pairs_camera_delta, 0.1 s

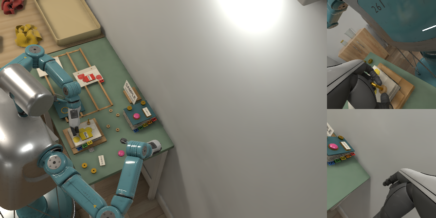R -58 207 1665, -12 55 82, 76 -48 43, 72, tips 15 -12 123, 16 106 124, 6 44 74. L -445 103 1848, -12 56 82, -26 -82 51, 12, tips 18 -27 106, 18 -65 108, 7 -44 70. Base. Camera 1665, 12 -56 -82

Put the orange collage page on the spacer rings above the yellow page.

R: position x=+0 y=+0 z=+0 grip=-1 thumb thumb_x=+0 thumb_y=+0 thumb_z=+0 index index_x=+0 index_y=+0 index_z=+0 middle middle_x=+0 middle_y=+0 middle_z=+0 | L: position x=+4 y=-16 z=-24 grip=+3 thumb thumb_x=-1 thumb_y=+2 thumb_z=+0 index index_x=-1 index_y=-4 index_z=+0 middle middle_x=+0 middle_y=+0 middle_z=+1 | base forward=+0 left=+0 turn_left=+0.0
